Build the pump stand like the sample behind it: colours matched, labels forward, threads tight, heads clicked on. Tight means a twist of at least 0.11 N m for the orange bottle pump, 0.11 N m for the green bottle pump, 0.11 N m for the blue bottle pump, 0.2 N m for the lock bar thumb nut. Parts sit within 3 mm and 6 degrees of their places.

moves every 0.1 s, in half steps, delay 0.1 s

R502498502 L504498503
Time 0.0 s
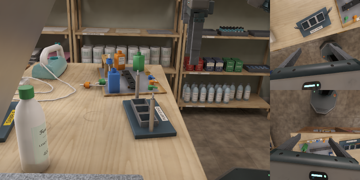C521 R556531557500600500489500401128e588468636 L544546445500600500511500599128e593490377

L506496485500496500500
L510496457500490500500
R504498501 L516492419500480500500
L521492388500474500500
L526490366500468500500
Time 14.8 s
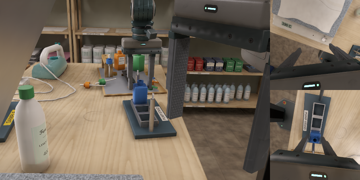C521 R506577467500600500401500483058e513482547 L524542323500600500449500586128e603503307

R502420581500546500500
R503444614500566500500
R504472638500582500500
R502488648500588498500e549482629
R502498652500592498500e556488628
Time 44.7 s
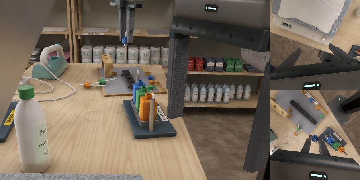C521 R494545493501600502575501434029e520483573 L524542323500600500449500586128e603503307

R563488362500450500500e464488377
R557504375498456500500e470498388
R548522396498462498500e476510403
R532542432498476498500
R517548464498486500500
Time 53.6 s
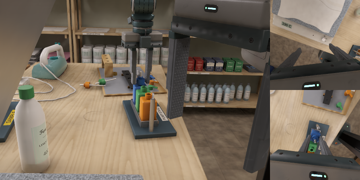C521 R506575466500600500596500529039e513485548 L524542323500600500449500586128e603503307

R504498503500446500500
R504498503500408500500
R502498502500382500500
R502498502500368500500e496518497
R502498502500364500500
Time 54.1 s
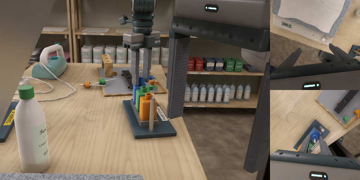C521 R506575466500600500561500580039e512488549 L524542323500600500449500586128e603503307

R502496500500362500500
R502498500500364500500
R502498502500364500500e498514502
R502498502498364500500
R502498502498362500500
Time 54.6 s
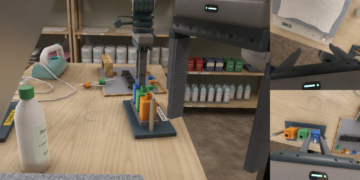C521 R506575466500600500465500594039e512491549 L524542323500600500449500586128e603503307

R502498502498362500500
R502500502500362500500
R502498500500362502500e498512500
R502498500500362502500
R504498503500364500500
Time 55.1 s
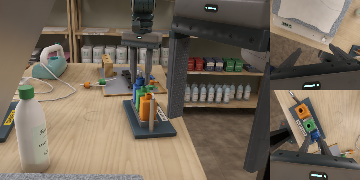C521 R506575466500600500402500519039e511494550 L524542323500600500449500586128e603503307

R504498503500364500500
R502498502500364500500
R502498502498366500500e499510496
R502498502500372500500
R502498502500396500496
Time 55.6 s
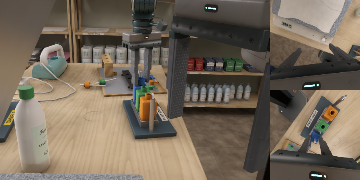C521 R506575466500600500424500436039e511496550 L524542323500600500449500586128e603503307

R502498502500434500500
R502498502500470500488
R502498502
R502498502500500500500
hold
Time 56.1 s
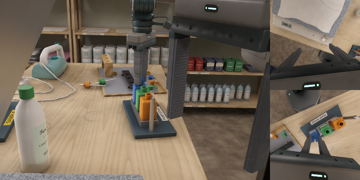C521 R506575466500600500453500412029e511497550 L524542323500600500449500586128e603503307

R502498500500514500491
R502498500500538500500
R502498502500572500500
R502498502500608500500
R502498502500630500500e501490496
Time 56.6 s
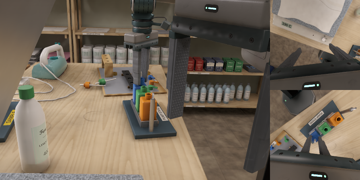C521 R506575466500600500426500433029e511497550 L524542323500600500449500586128e603503307

R504498503500640500500
R504498503500640502500
R504500503500640502500
R502500502500640500500e501486494
R502498502500642500500
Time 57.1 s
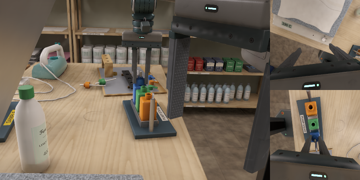C521 R506575466500600500404500529029e511494550 L524542323500600500449500586128e603503307

R502498502500642500500
R504498501500640500500
R502498500500640500500
R502498502500642500500e501486492
R502498502500646500500
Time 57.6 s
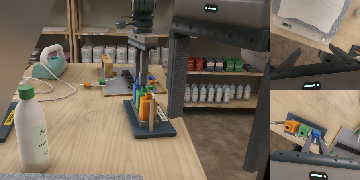C521 R506575466500600500466500594029e512491549 L524542323500600500449500586128e603503307

R504498503500648500500
R504498501500648500500
R502500500500646500500e503480494
R502500500500642500500
R502498500500624500500
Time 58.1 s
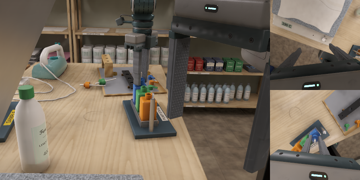C521 R506575466500600500574500567029e512486548 L524542323500600500449500586128e603503307

R504498503500598500500
R504498503498560500500
hold
hold
R502498500
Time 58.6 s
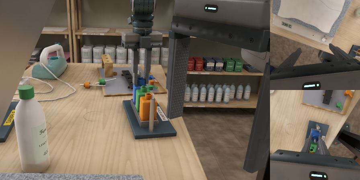C521 R506575466500600500596500528029e513485548 L524542323500600500449500586128e603503307

R502498500500500500500
R502498500500500500510
R502498500500500500509
R502498502
hold
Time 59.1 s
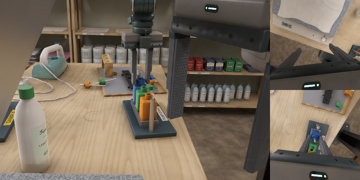C521 R506575465500600500596500528038e513485547 L524542323500600500449500586128e603503307

R501498504500494500500
R502498502500462500500
R502498502498424500500
R502498500498388500500
R502498502498372502500
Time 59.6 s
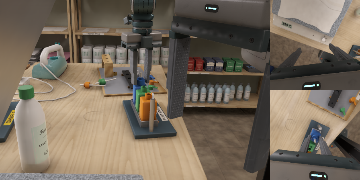C521 R506575466500600500586500552038e512486548 L524542323500600500449500586128e603503307

R504500503500364502500
R504498503500364502500e498514502
R502498500500362500500
R502498502500362500500
R502500502500362500500
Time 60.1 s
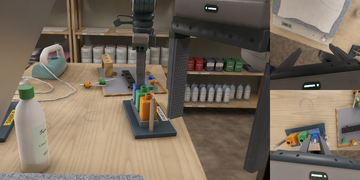C521 R506575466500600500493500600038e512490549 L524542323500600500449500586128e603503307

R502500502500362500500
R502498502500362500500e498512502
R502498502500362500500
R502498500498362500500
R504498503498362500500
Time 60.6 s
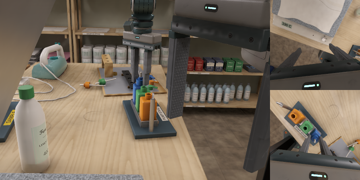C521 R506575466500600500417500555038e511493549 L524542323500600500449500586128e603503307

R502498502498364500500e498514500
R501498504500364500500
R502498502500362502500
R504500501500362502500
R504498501500368500500
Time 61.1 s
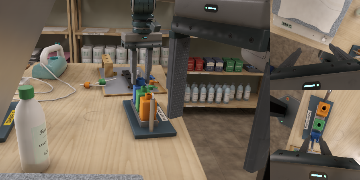C521 R506575466500600500414500450038e511496550 L524542323500600500449500586128e603502307

R502498502500382500497e499508496
R502498502500420500500
R502498502500458500488
hold
R502498502500502500500
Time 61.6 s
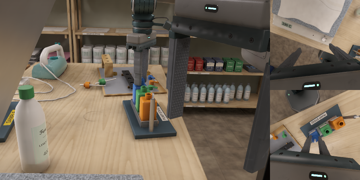C521 R506575466500600500453500412029e511497550 L524542323500600500449500586128e603502307

R502498502500526500500
R502498502500552500492
R502498502500586500500
R502500502500612500500e501492496
R504500503500628500500
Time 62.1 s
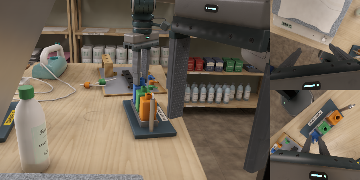C521 R506575466500600500421500439029e511496550 L524542323500600500449500586128e603502307

R504500503500636500500
R504500503500638500500
R502500502500638500500
R502500502500636500500e501488496
R502500500500636500500
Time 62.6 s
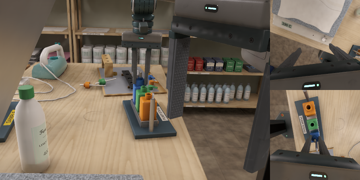C521 R506575466500600500403500524029e511495550 L524542323500600500449500586128e603503307

R504500501500638500500
R504500501500638500500
R502500500498638500500
R502498502498634500500e502484498
R502498502498618500500
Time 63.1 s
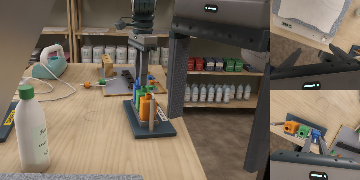C521 R506575466500600500478500598029e512491549 L524542324500600500449500586128e603503307

R502498500498600500500
R502498500500584500500
R502498500500574500500
R502498500498566500500
R502498500498558500500
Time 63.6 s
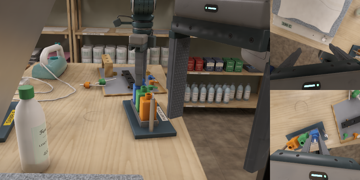C521 R506575466500600501540499592029e512489548 L524542323500600500449500586128e603503307

R502498500498540500500
hold
hold
hold
R502498502500504502511
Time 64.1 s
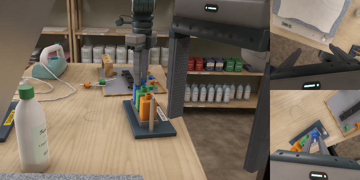C521 R506575466501600500554500584029e512489549 L524542323500600500449500586128e603503307

hold
hold
R502498502500502500500
hold
hold
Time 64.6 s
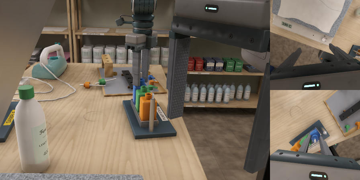C521 R506575466500600500556500583040e512488549 L524542323500600500449500586128e603503307

hold
R504476503
R502450502
R497412508500496500500
R487392516501490496503
R461398543500472490500
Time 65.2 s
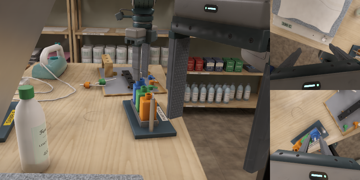C521 R505566466500600500555500584040e514482550 L524542323500600500449500586128e603503307

R435422571500452484500
R411462596497436479500
R399494606495430477505
R397514610493428477500
R397520610491426476500
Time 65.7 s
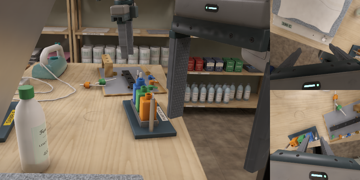C521 R492554480511599501525497597048e515484559 L524542324500600500449500586128e603503307

R397520610489426478500
R397520608487426478505
R402520603485432480500
R409520596485436480500
R421520583484446483500
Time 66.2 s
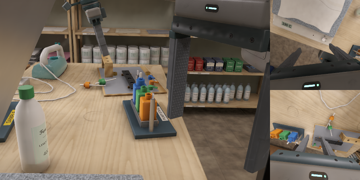C521 R467559504530595502468508595053e512496557 L524542323500600500449500586128e603503307

R439520570488454486500
R455522558489462490500
R462526551491466491503
R475540547491470493500
R490562541493474493500
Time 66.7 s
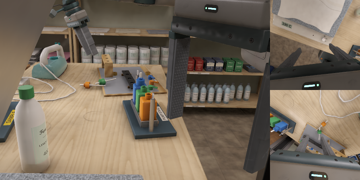C521 R455563517539592503444521580053e510501545 L524542323500600500449500586128e604503307

R511582532495482495500
R527590524
R536582516500496500500
R537568510
R528544502
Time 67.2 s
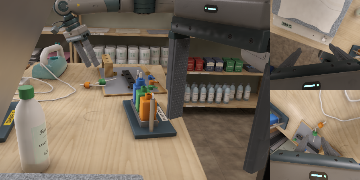C521 R457581524542591505436526572056e510512549 L524542324500600500449500586128e603503307

R516524500
hold
hold
hold
hold
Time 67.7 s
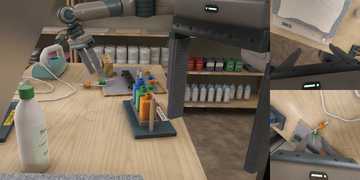C521 R459585524542591505436526572056e511513551 L524542323500600500449500586128e604503307

hold
hold
R506498503
hold
hold
hold
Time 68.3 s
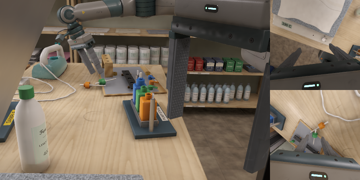C521 R460585524542591505436526572056e511513552 L524542323500600500449500586128e603503307

R510512501
R518528503
R526546504
R527550506500500500488
R526546504
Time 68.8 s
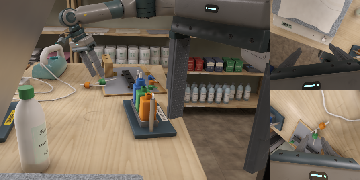C521 R462590524542591505436526572056e512517556 L524542323500600500449500586128e603503307

R520534503
R514520502
hold
hold
R504498501498500500491
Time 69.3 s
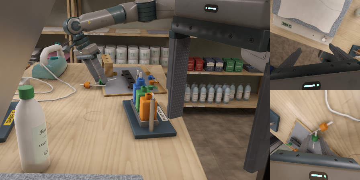C521 R465596524542591505436526572044e513519558 L524542323500600500449500586128e603503307

hold
hold
R502498502
R502498502500500502489
hold
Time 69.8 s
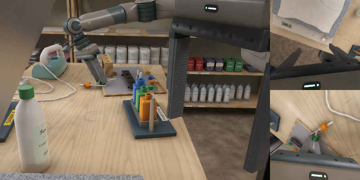C521 R465596524542591505436526572035e513519558 L524542323500600500449500586128e603503307

hold
R502498502500500500500
R502498502500500500493
R504498503500500500504
hold
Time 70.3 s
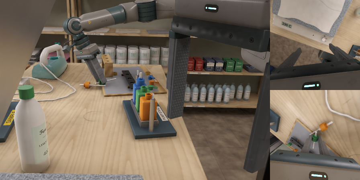C521 R465596524542591505436526572029e513519558 L524542323500600500449500586128e603503307

hold
hold
R502498500
hold
hold
hold
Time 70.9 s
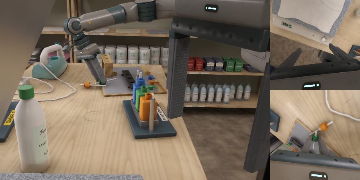C521 R465596524542591505435526572029e513519559 L524542323500600500449500586128e603503307

R504476503
R504448503
R502412502
R504386501498498500500
R510368487490496499500e500428512 Le494500501
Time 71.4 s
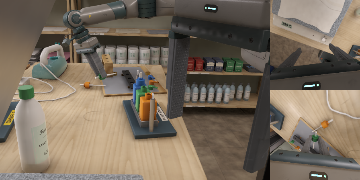C521 R465585524541591505435526572029e513513561 L524542323500600500449500586128e603503307

R523362467480490501500e505414521
R542378434459482502500e516428543
R561398406441474505500
R574422382426468509500
R580436370417466514500
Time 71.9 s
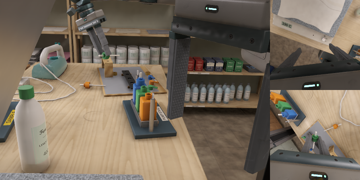C521 R472562512539591487427539556029e515500568 L524542323500600500449500586128e603503307

R583442365414464518500
R585444363414466523500e526576558
R583440363413468527500
R583440363414472532500
R583438365414474536500
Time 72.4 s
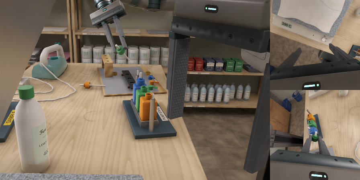C521 R489550484534576445411545507029e521510583 L524542323500600500449500586128e603503307

R583440367415476538500
R579450374419480540500
R572468385427486540500
R558504410441492532500
R542538436456494524500
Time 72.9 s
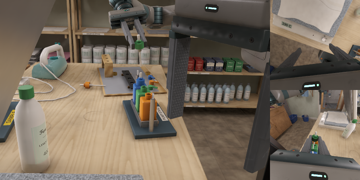C521 R506540455527542414404509474029e527535586 L524542323500600500449500586128e603503307

R525558465474498514500
R513558484
R507540497
R504520501
hold
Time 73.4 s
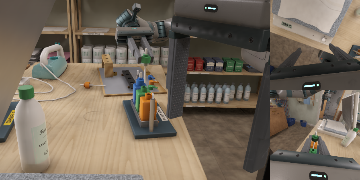C521 R509550450526534409404500473029e531548584 L524542324500600500449500586128e603503307

hold
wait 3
R502510502
R502522502502500500500
R502534502
R500538502
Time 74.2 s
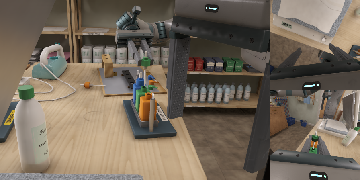C521 R509554450526534410404500473029e531549584 L524542323500600500449500586128e603503307

R502550502
R502560502e513528494
R504562503e515530494
R502556502e513526494
R502548502500500500500
